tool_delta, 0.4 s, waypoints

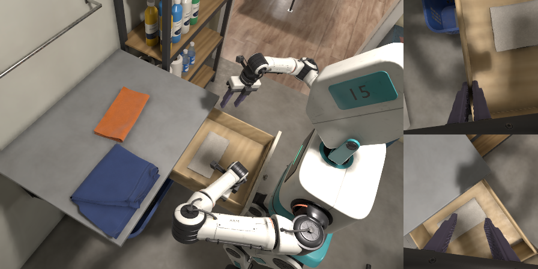R 236 919 778, -20 98 4, 93 18 32, 60. L 207 1115 431, -9 99 5, 46 0 89, 9. Base. Camera 1201, 10 83 55, 99 -12 0

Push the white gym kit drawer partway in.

R500500500 L576497508500500500492 B500500500
